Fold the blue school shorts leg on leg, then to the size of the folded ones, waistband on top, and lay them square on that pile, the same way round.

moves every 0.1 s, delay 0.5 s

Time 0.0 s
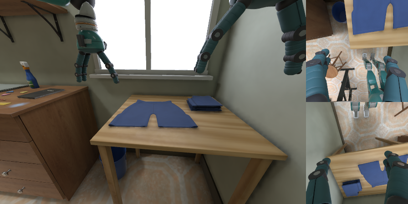C523 R539503303500600499403500523126t500425646i512574647m488574647e598453259 L445515349500600499598500478126t500575645i512426647m488426647e396459293 E513523

hold
B502502499
B506506496
B511511492
B517517488
B522523484
B526527481
B530530478
B532532476
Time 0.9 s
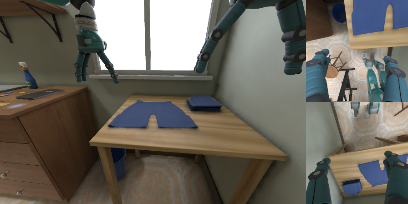C523 R539503303500600499403500523126t500425646i512574647m488574647e598453259 L445515349500600500598500478126t500575645i512426647m488426647e396459292 E513523

B534534475
B535535475
B535535475
B533533476
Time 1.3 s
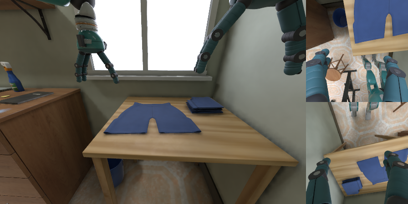C523 R539503303500600499403500523126t500425646i512574647m488574647e599453258 L445515349500600499598500478126t500575645i512426647m488426647e397459290 E513523

B531531478
B528528480
B524524482
B519520486
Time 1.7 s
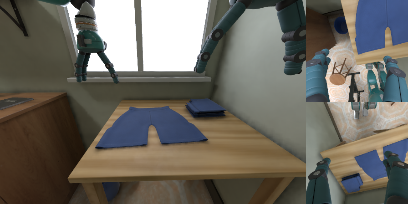C523 R539503303500600499403500523126t500425646i512574647m488574647e598453259 L445515349500600499598500478126t500575645i512426647m488426647e396459293 E513523

B514515490
B508509494
hold
hold
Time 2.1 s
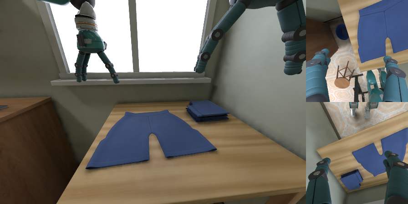C523 R539503303500600499403500523126t500425646i512574647m488574647e599453258 L445516349500600499598500478126t500575645i512426647m488426647e397459290 E513523

hold
hold
hold
R500502501 L500502501
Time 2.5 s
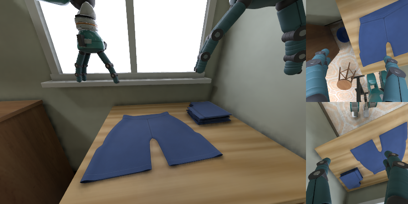C523 R539503303500600499403500523126t500425646i512574647m488574647e598453258 L445516349500600499598500478126t500575645i512426647m488426647e396459292 E513523

R500509501499500500500e502516507 L500509500499500500500e499511504
R500518501498500501500e505533515 L501520500498500500500e496523509
R501527501e508545520 L500530500497500501500e492533513
R501527501499500500500e508546520 L500528501e490536511
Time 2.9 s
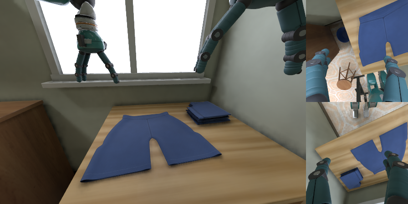C523 R539503303500600499403500523126t500425646i512574647m488574647e598453259 L445515349500600499598500478126t500575645i512426647m488426647e396459293 E513523

R500525500e505543517 L500524500e490535508
R499519499e503535514 L499518499e492529506
R500518499e503533512 L500517499501500499500e493528505
R500517499501500499500e502531511 L500516500e494527505
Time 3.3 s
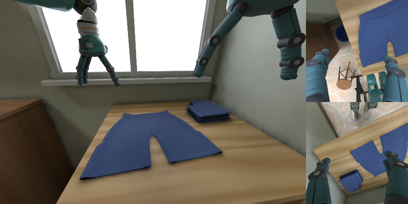C523 R539505303499600497403500523126t500425646i512574647m488574647e599456262 L445519349499600497598500478126t500575645i512426647m488426647e396460295 E513523

R500516500e501529510 L500515501e496527505
R500516500501500500500e500529509 L500515500501500500500e497527504
R500515499501500500500e500528508 L500514500e497526503
R499513499e499525508 L500512500501500500500e498525503
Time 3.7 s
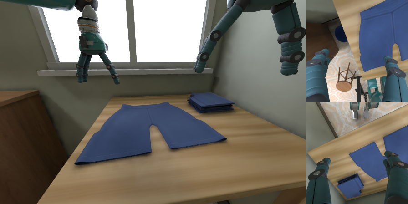C523 R539503304499600496403500523126t500425646i512574647m488574647e602461270 L445516350499600497598500478126t500575645i512426647m488426647e392462300 E513523

R500509500501500500500e498522508 L500508500e499523504
R500502500e498513505 L500502500501500500500e499515502
L500498500
hold
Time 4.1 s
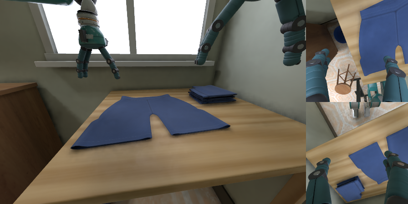C523 R539499305499600498403500523126t500425646i512574647m488574647e603465277 L445511351499600498598500478126t500575645i512426647m488426647e390464304 E513523

L500503500499500500500
hold
Rt500501500 L501502500t500499500i500501500m500501500
R500503501500499499500t500504501i500497501m500497501 L505501501500499500500t500495501i500504501m500504501
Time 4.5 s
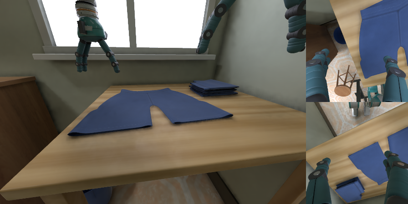C523 R539494306499600500403499523126t500425646i512574647m488574647e602465280 L445506352500600500598500478126t500575645i512426647m488426647e390464306 E513523

R501504501t500502500i500498500m500498500e503496498 L509501504t500497500i500503500m500503500
R502505502500499500500t500506502i500495502m500495502e506494496 L512501506501499500500t500493503i500506502m500506502
R502504503500498501500t500501499i500498499m500498499e505494496 L513501506501498500500t500499499i500502499m500502499
R502505503500498500500t500505501i500497501m500497501e504495497 L514500506501498500500t500494502i500505502m500505502
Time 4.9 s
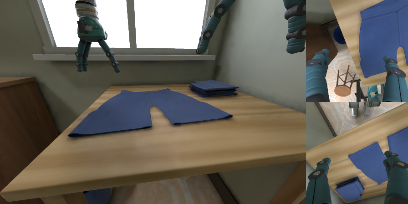C523 R539494306499600499403500523126t500425646i512574647m488574647e603465280 L445507352500600499598500478126t500575645i512426647m488426647e390465306 E513523

R502505503500498500500t500513503i500490502m500490502e502495498 L517500507501498500500t500501498i500500499m500500499
R502507503500498500500t500501500i500500499m500500499e502497498 L519502508501497500500t500497501i500503501m500503501
R502507504500497500500t500508501i500493501m500493501e505496496 L521501509502497500500t500487503i500511502m500511502
R503509504500497500500t500495497i500503498m500503498e505497496 L523502510502497500500t500497499i500502499m500502499
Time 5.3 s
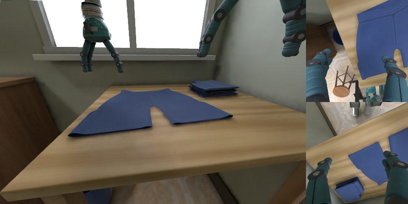C523 R540496307500600499402500522124t500430647i512570648m488570648e603463279 L449507354500600500598500480122t500570647i512431648m488431648e393465308 E513523

R504510505500497500500t500500499i500499500m500499500e505498496 L525502511502496500500i500500498m500500498
R504510505500496500500t500512501i500490501m500490501e502498498 L528502512502496500500t500503497i500498498m500498498
R503510506500496500500t500503499i500496499m500496499e504499497 L530502513502496500500t500496499i500505499m500505499
R504512506500496500500t500501498i500499498m500499498e503503498 L530504513502495500500t500497500i500504500m500504500
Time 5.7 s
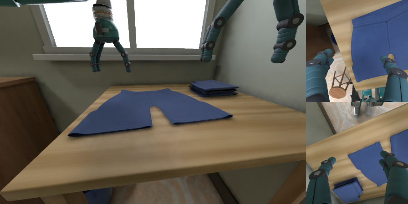C523 R541498308500600499402500518112t500436648i512565648m488565648e605462278 L457507357500600502599501483117t500567647i512434648m488434648e399466312 E513523

R505513507500495500500t500501498i500498498m500498498e503505498 L531503514503495500500t500492500i500507500m500507500
R505514507500495500500t500500499 L532504514503495500500t500495500i500501500m500501500
R505513508501495500500t500505500i500492500m500492500 L533504514503494500500t500489501i500509501m500509501
R505514507501495500500t500503500i500495500m500495500 L532505514503494500500t500499500i500506500m500506500
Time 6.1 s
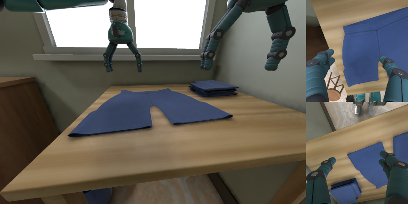C523 R542502310500600499401500513101t500442648i512560648m488560648e606460277 L468508362499600504599501489110t500563646i512437647m488437647e409467316 E513523

R505514507500495500500t500507500i500491500m500491500 L531506514503495499500t500493499i500511499m500511499
R505514507500495500500t500509500i500495500m500495500 L529506512503495499500t500495499i500510499m500510499
R504514507500495500500t500508500i500492500m500492500 L527507512503495500500t500493500i500511500m500511500
R504513507500495500500t500507500 L525508511502496500500t500494500i500505500m500505500
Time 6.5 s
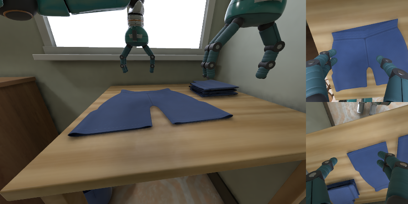C523 R544508313500600499400500506098t500442646i512557646m488557646e607462276 L482509369499600508600502497096t500556646i512443647m488443647e423468321 E513523

R505513507500495500500t500506500i500491500m500491500 L524510510502496500500t500493500i500505500m500505500
R505512506501496500500t500506500i500495500m500495500 L521512509502496500500t500493500i500505500m500505500
R504511506501496500500t500507500i500495500m500495500 L519513509502497499500t500492500i500505500m500505500
R504510506500496500500t500504500i500495500m500495500 L517512508502498499500t500496500i500505500m500505500
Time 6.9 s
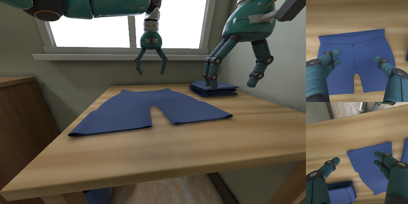C523 R547514316500600499400500498082t500450646i512549646m488549646e608465276 L495511374498599511600501505077t500549646i512455646m488455646e437468322 E513523

R503510505500496500500t500504500i500495500m500495500 L515513507501497500500t500495500i500505500m500505500
R502509504500497500500t500505500i500495500m500495500 L514512506501497500500t500495500i500505500m500505500
R502508504500497500500i500495500m500495500 L512511505501498500500t500495500i500505500m500505500
R502506504t500505500i500495500m500495500 L510510504502498500500t500496499i500503499m500503499
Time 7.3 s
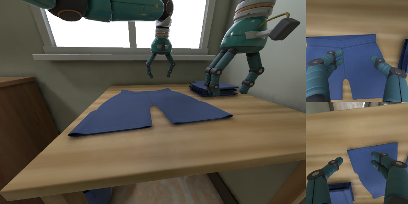C523 R549519319500600500400500491067t500458646i512541647m488541647e608468275 L505516379497599513599501511063t500541646i512461647m488461647e450468322 E513523

R502505503500498500500t500505500i500495500m500495500 L508509504t500488497i500509498m500509498
R502505502500498500500t500503500i500498500m500498500 L507508503501499500500t500497500i500503500m500503500
R502505502500498500500t500510498i500493499m500493499 L506507502t500493499i500505500m500505500
R501504502t500503500i500497500m500497500 L505507502501499500500t500502501i500499501m500499501
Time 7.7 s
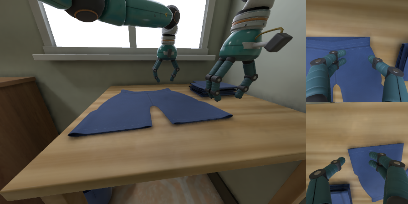C523 R550523321500600499401500486056t500463646i512536647m488536647e608470275 L511521382497599515599500515052t500535646i512466647m488466647e460469320 E513523

R501503502500499500500t500509498i500493499m500493499 L505506503
R501502501t500498500i500499500m500499500 L503504502500499500500t500503501
hold
Rt500496501i500502501m500502501
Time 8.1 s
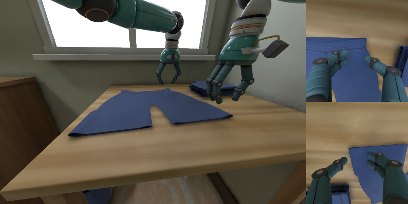C523 R551526322500600499402500482044t500469646i512531646m488531646e608472275 L515525383497599516598500517038t500527645i512472646m488472646e469470317 E513523

hold
R500501500 L500501500
R500507500e499518500 L500508499e496505503
R499515500e497538501 L500516499499500500500e492512507
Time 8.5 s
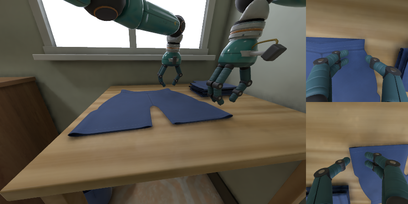C523 R551527323500600499402500481035t500474645i512526646m488526646e608472275 L516527384497599517598500519040t500529645i512472646m488472646e473470315 E513523

R500518500e497545502 L499519500e490515509
R500512500e496537502 L500512501e491510508
R500503501e496523501 L501500501501500499500e494500504
R500499500e497510500
hold
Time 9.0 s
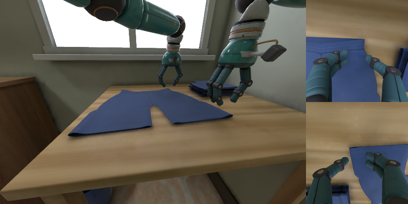C523 R551528323500600500402500481040t500471645i512528647m488528647e608474275 L516528384497599517598500519040t500529645i512472646m488472646e472470316 E513523

hold
hold
R500501502 L500501502
R501501504e501494501 L499501506501500501500
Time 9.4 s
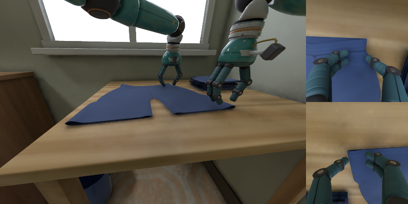C523 R551527324500600499402500481040t500471645i512528647m488528647e606484277 L516527385497599516598500519040t500529645i512472646m488472646e469467319 E513523

R502503506e501492501 L500503509502500501500
R502505506e501493501 L500505509503500501500
R501507504 L500507505
R500508502 L499508502501500500500
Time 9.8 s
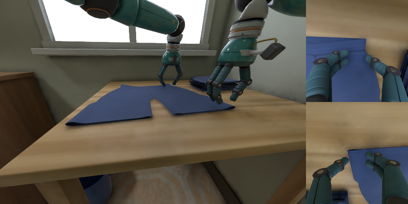C523 R551526324500600499402500481040t500471645i512528647m488528647e606484277 L517527385497599517598500519040t500529645i512472646m488472646e470467319 E513523

R499507500 L500507501
R500506500 L500508501
R501504501 L501508501
Lm500499502
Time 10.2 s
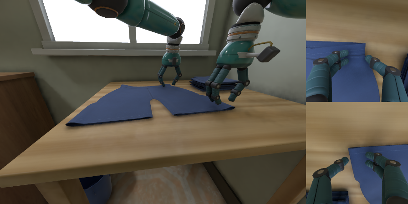C523 R552528326500600499402500481040t500471645i512528647m488528647e606482277 L516528388496598519598500519040t500529645i512472646m488472646e474468317 E513523

R500501501
Lm500499503
hold
R500502501500500501500
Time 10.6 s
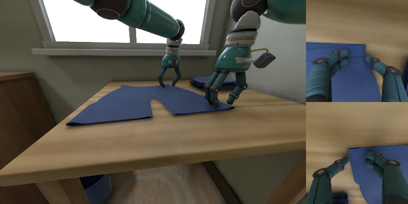C523 R552531326500600499402500481040t500471645i512528647m488528647e606483277 L516529389496598520598500519040t500529645i512472646m488473645e475469317 E513523

R500502501500500502500i500499500m500499500 L501507501500500500500t500498500i500502500m500501502
R500502501500500502500t500505499i500496499m500496499 L500507501t500492498i500505499m500504500
R499503501500500502500t500503500i500496500m500496500 L499507501500500500500t500483495i500512497m500511498
R498503500499500502500t500507499i500494499m500494499 L498507501500500500500t500474490i500520494m500520494
R498503500499500502500t500518494i500486496m500485496 L499506501500500500500t500472487i500523492m500524492
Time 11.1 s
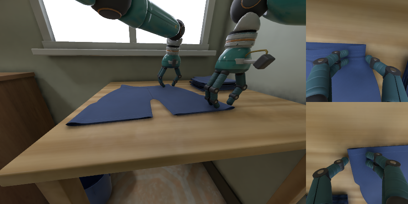C523 R552531326500600499402500481040t500471645i512528647m488528647e606483277 L516529389495598520598501519040t500529645i512472646m488473646e476469316 E513523

R498503500t500529487i500477492m500477492 L500504501500500500500t500482492i500517495m500518495
R498502500t500529486i500476491m500476491 L499502500t500495500i500507499m500509499
R498501499t500517492i500483494m500483494 Lt500501503i500502501m500502501
R498500500t500507499i500492499m500491498 L497502500t500503503i500500501m500500501
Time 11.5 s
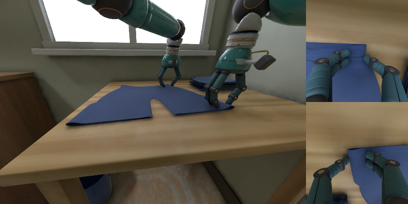C523 R551531326497600500402497481034t500474645i512525646m488525646e607484276 L516529389494598520598502519022t500518643i512479645m488478645e476469316 E513523

R498500500t500502501i500496500m500495499 L497503500t500505504i500498502m500498502
R498500500t500500502i500498500m500496500 L497503500t500508504i500496502m500495503
R497501499t500499502i500499500m500497500 L496503500t500510504i500494503m500492504
Ri500498500 L496503499t500507503
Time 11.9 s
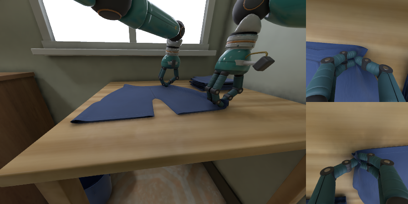C523 R551532326495600499402495481000t500496637i512508641m488509642e606484276 L515530388494598520598503519000t500504638i512491642m488491642e475469317 E513523

R498501500t500503500i500496500m500496499 L497504499t500500501i500501500m500497502
R497501500t500506498i500494498m500493498 L497504500t500491497i500508497m500503499
Rt500516492i500486494m500485494 L496505500t500481491i500516493m500511496
R498502500t500522487i500481490m500480490 L496504499t500473483i500522489m500519491
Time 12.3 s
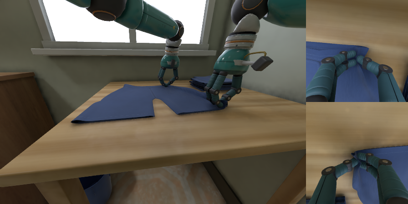C523 R550532326495600499402495481000t500495640i512508643m488509643e606484277 L514530388494598520598502519001t500509642i512489644m488492643e472469318 E513523

R498502500t500522486i500480490m500479489 Lt500477486i500519491m500518492
R498502499t500522486 L498503500
hold
Lt500479487i500517492m500517492
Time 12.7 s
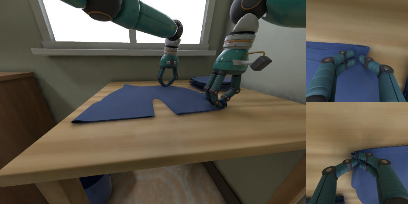C523 R549532326495600499402495481000t500494641i512508644m488508644e606485277 L513529388494598520598502519005t500511643i512488645m488490644e470469319 E513523

Rt500522486 Lt500479486i500517491
hold
Lt500478486m500518492
hold
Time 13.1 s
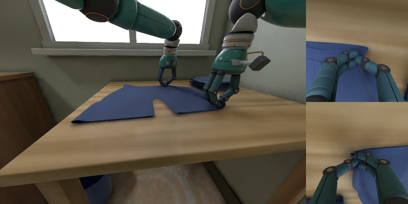C523 R548532326495600499402495481000t500495641i512507644m488508644e605485277 L513530388494598520598502519000t500503640i512495643m488495642e468469320 E513523

Li500517491m500518491
Li500518490m500518491
Li500519490
hold
Lt500480487m500518490
Lt500486491i500513493m500514493
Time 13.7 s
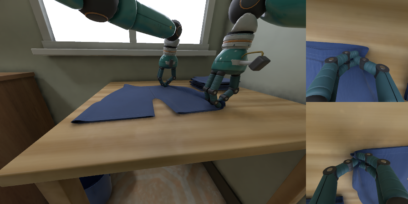C523 R548532326495600499402495481000t500495641i512507644m488508644e605485277 L512530388494598520598502519000t500500640i512496644m488496643e468469320 E513523

hold
R500502500
Lt500486491i500513493m500513494
R499500500 L499500500t500485491i500516492m500515492
R498498500 L499499500m500515492
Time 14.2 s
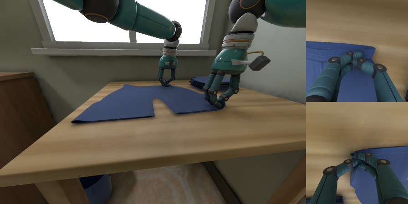C523 R548532325495600499402495481000t500495641i512507644m488507644e605485277 L512530388494598520598503519000t500493636i512504640m488504639e468469320 E513523

R499498500 L499499500t500484490i500517491m500516491
Lt500483489i500518490m500517491
hold
L500500500t500483488
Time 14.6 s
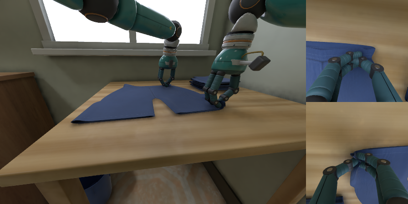C523 R548532325495600499402495481000t500495641i512507644m488507644e605485277 L512530388494598520598502519000t500492637i512504641m488504641e468469320 E513523

Lt500482487i500519489m500518489
hold
hold
Lt500482486i500519488m500518489
hold
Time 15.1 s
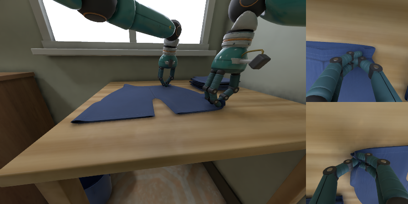C523 R548531325495600499402495481000t500495641i512507644m488507644e605484277 L512529388494598520598502519000t500491639i512504643m488505643e467469320 E513523

Lt500482486
hold
Lt500482487
hold
hold
hold
Lt500482486
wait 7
Lt500483487
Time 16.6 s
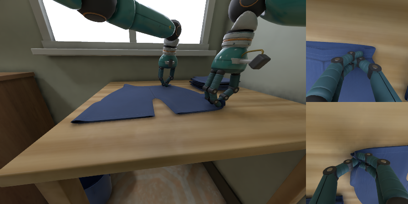C523 R548531325495600499402495481000t500495641i512507644m488507644e605484277 L512529388494598520598502519000t500489639i512506643m488506643e467469320 E513523

hold
hold
hold
Lt500483486
hold
hold
hold
hold
hold
hold
Lt500483487
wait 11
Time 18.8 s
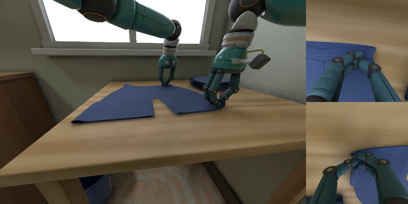C523 R548531325495600499402495481000t500495641i512507644m488507644e605484277 L512530388494598520598502519000t500489639i512507642m488507642e467469320 E513523

hold
hold
hold
hold
hold
hold
hold
hold
hold
hold
hold
hold
hold
Lt500484487
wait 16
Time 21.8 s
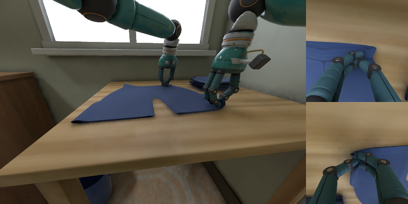C523 R548531325495600499402495481000t500495641i512507644m488507644e605484277 L512530388494598520598502519000t500489639i512508642m488507642e467469320 E513523

hold
hold
hold
hold
hold
hold
Li500515490
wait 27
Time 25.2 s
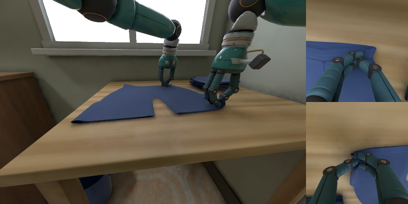C523 R548531325495600499402495481000t500495641i512507644m488507644e605484277 L512530388494598520598502519000t500489639i512508642m488507642e467469320 E513523

hold
L500498500t500486490i500512492m500513492
L500496500t500497499i500503498m500504498
L500495500t500516505i500485504m500485504
L500496500t500516506i500488504m500489504
L500496500t500520505i500482504m500482503
L500496500t500515506i500490504m500490504
L500497500501501501500t500521507i500481505m500482505
L500498501501502501500t500516507i500488506m500489506
